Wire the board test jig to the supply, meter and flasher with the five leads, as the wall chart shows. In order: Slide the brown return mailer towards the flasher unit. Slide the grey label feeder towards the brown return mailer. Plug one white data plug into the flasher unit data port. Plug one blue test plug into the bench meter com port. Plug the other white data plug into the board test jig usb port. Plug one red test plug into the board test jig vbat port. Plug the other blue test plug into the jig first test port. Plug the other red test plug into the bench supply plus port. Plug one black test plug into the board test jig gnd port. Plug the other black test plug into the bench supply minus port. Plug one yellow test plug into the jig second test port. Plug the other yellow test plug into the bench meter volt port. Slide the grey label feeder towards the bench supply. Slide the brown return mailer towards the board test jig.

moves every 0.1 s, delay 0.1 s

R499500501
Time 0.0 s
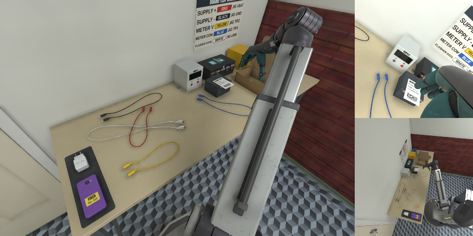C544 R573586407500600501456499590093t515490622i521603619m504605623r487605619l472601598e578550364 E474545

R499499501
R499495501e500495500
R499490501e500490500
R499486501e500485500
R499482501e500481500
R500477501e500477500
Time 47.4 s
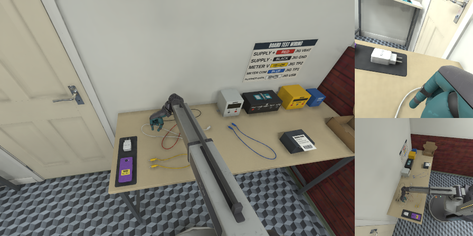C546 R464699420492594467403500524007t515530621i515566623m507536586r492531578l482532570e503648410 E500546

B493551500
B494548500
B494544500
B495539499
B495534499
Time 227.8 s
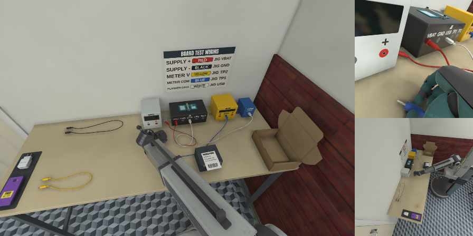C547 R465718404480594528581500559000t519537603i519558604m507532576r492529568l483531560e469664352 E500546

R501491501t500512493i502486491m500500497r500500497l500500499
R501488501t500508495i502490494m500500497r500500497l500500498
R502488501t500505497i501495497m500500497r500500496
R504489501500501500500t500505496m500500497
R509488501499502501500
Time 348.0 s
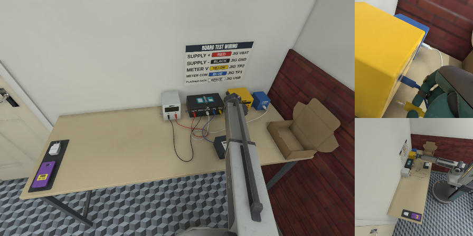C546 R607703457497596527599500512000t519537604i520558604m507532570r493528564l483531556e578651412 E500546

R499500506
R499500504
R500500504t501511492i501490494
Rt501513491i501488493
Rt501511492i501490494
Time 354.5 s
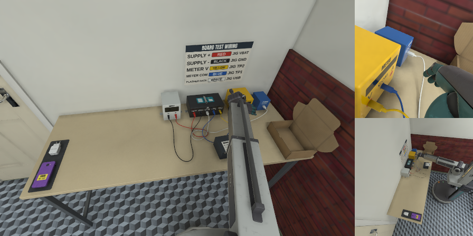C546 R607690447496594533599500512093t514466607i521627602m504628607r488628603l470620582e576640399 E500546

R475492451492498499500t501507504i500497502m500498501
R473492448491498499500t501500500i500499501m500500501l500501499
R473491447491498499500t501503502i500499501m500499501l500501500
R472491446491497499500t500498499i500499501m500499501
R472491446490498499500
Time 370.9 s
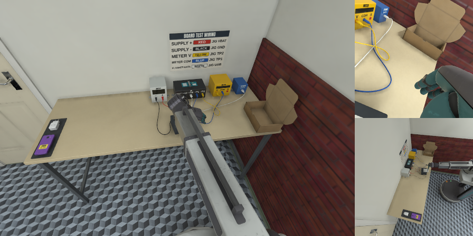C545 R521679426496598520598500518093t515490622i521603619m504605623r488606619l472602598e504628384 E500546

R492506491513498503500t500507500m500495500r500495500l500495503
R489509488518497503500t500509500i500494502m500495500r500495500l500497502
R487512485522496504500t500503500i500494502m500495500r500495500l500496502
R486512484524496506500t500503499i500496501m500495500r500495500
R487511485522496506500t500510500i500501500m500495500r500497500
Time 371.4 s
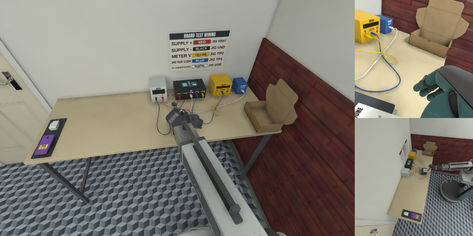C545 R516682422491590542597499522086t515498622i521598621m504600623r488599619l472597601e503636366 E500546

R489510488519496505500t500500499i500499500m500499500
R492508492514497504500t500499500i500499500m500499500
R496505495509499503500
R499502498
hold
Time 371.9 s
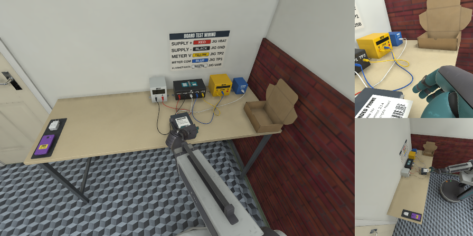C545 R510687416479569570596500529079t515500622i521595621m504595623r488596619l472595602e504648349 E500546

hold
R503509501500499500500
R504518500500498500500
R505523500
R506525500500499500500
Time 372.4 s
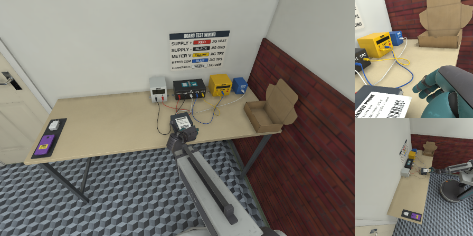C545 R510691416478568570595500530079t515500622i521595621m504595623r488596619l472595602e505651349 E500546

R504523503500499500500
R502519507
R499513512499499500500
R497507515
R496504515
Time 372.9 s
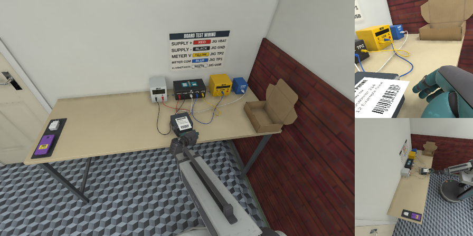C545 R511702419477568570595500532079t515500622i521595621m504595623r488596619l472595602e506660352 E500546

R496502514500501501500
R496501513
R497501513500501500500
R497500514500501500500
R495501519500502500500
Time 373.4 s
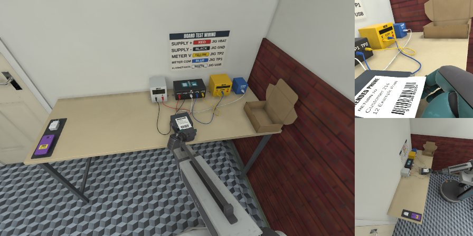C545 R509702425478568570595500531080t513500622i519594621m504595623r488596619l472595602e503661359 E500546

R493503526500503499500t505500500i503500500
R491504530500503499500t509500501
R491503529501503500500t507510501i503500500m500497500
R492502528501503500500t506523500i502493502m500493500
R492502528500504499500t506536496i501486503m500490500
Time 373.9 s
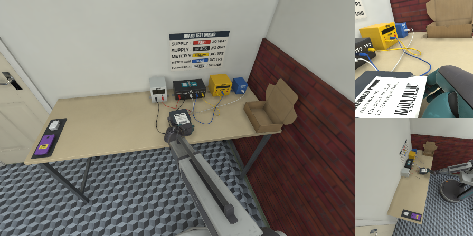C545 R505702436480568570596501526079t510501621i519596621m504594623r488596619l472595602e498662370 E500546

R493502528500504499500
R493501528501503500500t507518499i501489502m500498500
R493500527501503500500t506496502i502495501m500504500
R493500525t506487503i502499500m500506500
R494501522500502500500t506483503i502503500m500505500
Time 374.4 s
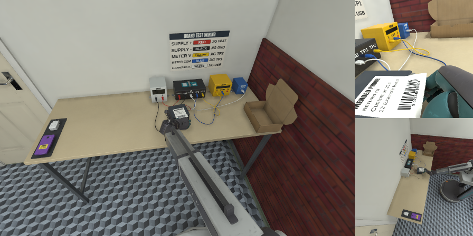C545 R502703447485568571598500521043t509528620i519588623m504585623r488596619l472595602e492663383 E500546

R496501520t506482502i502505499m500504500
R496501519t506482502i502507499m500503500
R496501519t506482502i502507499
R496501517m500502500
R497501512t505485501i502506499
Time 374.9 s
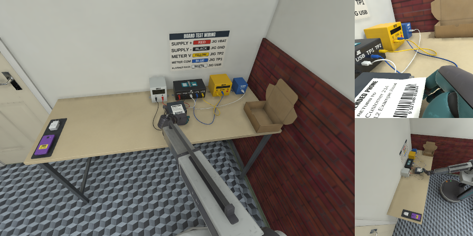C545 R500703456487569571598500518056t509520621i519588623m504593623r488596619l472595602e489663392 E500546

Rt506486501
hold
Rt506488501
R499501505
R498502506
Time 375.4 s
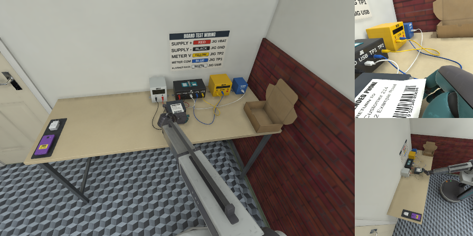C545 R499703459487569571598500518064t509513622i519591622m504594623r488596619l472595602e489663394 E500546

R498504508i502504499
R498504512
R499504515
R499504517t508492501
R499503516
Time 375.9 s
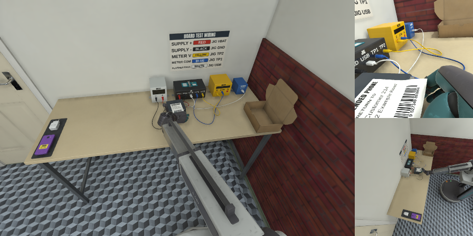C545 R499703462487569571598500518074t506505621i519594622m504594623r488596619l472595602e488664397 E500546

R499502512
hold
hold
R502502496t508504500i501501500m500495500r500495500l500496502
R503502487t508510500i501498501m500493500
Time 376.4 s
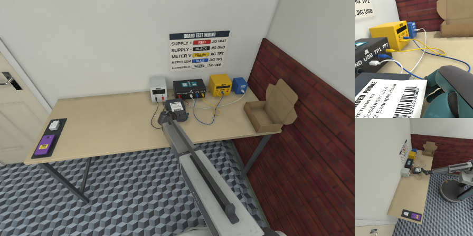C545 R499703464487569571598500519075t508504622i520593622m504594623r488595619l472595602e488664399 E500546

R504501480t505517499i500494501m500493500
R504499477t503526496i500490501m500487499r500493500l501494502
R504495477499501500500t500492500i501500500m500499500r500499500l501499500
R504490479497501500500t500488501i501500500m500499500r500497500l500497501
R503479484494501499500t499488501i500498500m500498500r500495500l500498501
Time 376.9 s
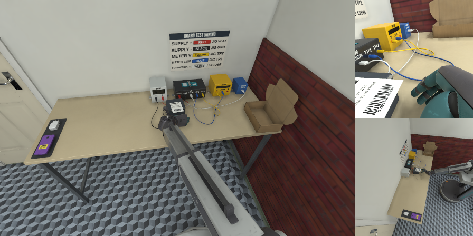C545 R503700448487569571598500518053t515518621i521588623m504583623r488588620l472589604e492660385 E500546

R503468490491501499500t500498500i500493500m500496500r500495500l500495502
R502464493490501499500t500502500i500493500r500495500l500498501
R502465495490501498500t500503500r500497500l500496501
R501473497492501499500
R501482499495501499500t500504500i500496500m500498500
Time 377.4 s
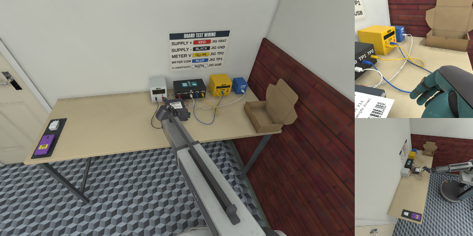C545 R502686447490580559599500516052t515513622i521581623m504580623r488582620l472583606e490645387 E500546

R502491500t501516497i500489499m500495499
R501497501499500500500t500500501i500501500m500501500
Rt500496500i500504500m500502500
Rt499493501
R503500500t500498500i500497500m500498500r500498500l500501500
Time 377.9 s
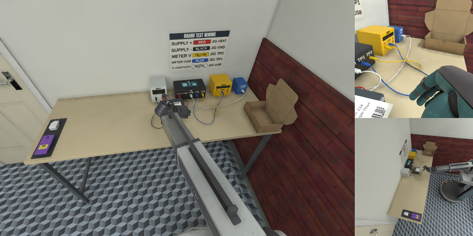C545 R502682446491582557599500515048t515517622i521579623m504580623r488581620l472582606e489639388 E500546

R511500501499500500500t500503500i500494500m500496500r500495500l500498500
R521500502497499500500t500504500m500496500r500495500
R535500504495499500500t500504500i500497500m500496500r500495500
R548500505493499499500m500497500l500497501
R555501506492498499500r500498500l500496501
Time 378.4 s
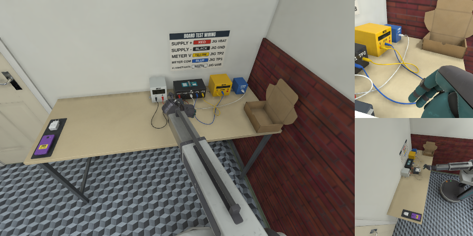C545 R511682447491584553599500516041t515519622i521574623m504575622r488576620l472580606e497638390 E500546

R559501506492498498500t500502500m500500501l500496501
R560501506492498498500t501513497i500493499m500497499
R560501506491499498500t500502500i500499500m500499500
R560500506491499498500t500507499i500497500m500497500
R560500506492498498500t499495502i500503501m500501501
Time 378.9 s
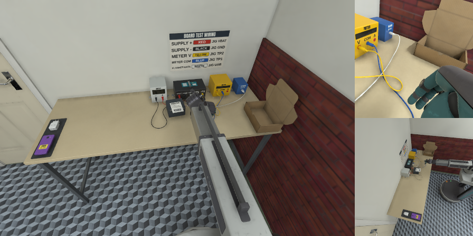C545 R545683450492592537598500520030t516526621i521570622m504572622r488574620l472576608e523635397 E500546

R560501506492498498500
R560501506492499498500t500495501
R560501506492499498500t500498500i500501500m500501500
R560501506492498498500
R560500507492498498500
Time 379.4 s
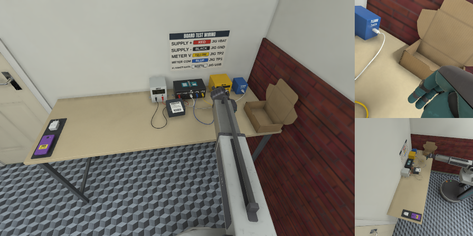C545 R580681449494597522597501524036t515522622i521573623m504573623r488574620l472575608e552630402 E500546

R559500507492499498500
R559501506492499497500
R558501506492498497500
R554501506493498497500
R548501505494499498500
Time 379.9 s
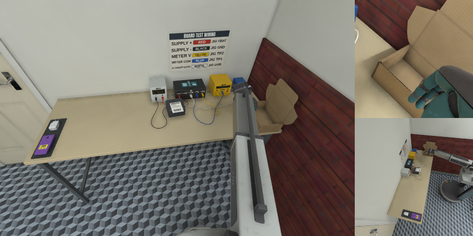C545 R609682452497600508596501527036t515522622i521573623m504573623r488574620l472575608e580629412 E500546

R535500504495499498500
R522500502
R510500501499500499500
hold
hold
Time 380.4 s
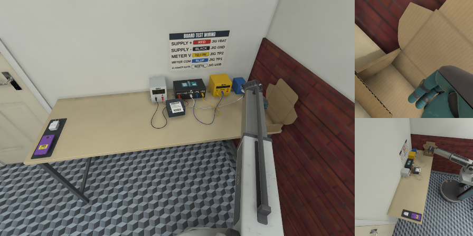C545 R626682453500600500596500528036t515522622i521573623m504573623r488574620l472575608e594629418 E500546

R500500500
R500502500t500502500i500497500m500498500r500498500l500498500
R500510501t500504499r500497500l500497500
R499518502t501511497i500493499m500496499
R499526503t500501500i500498500m500499500
R500530503i500501500m500499500
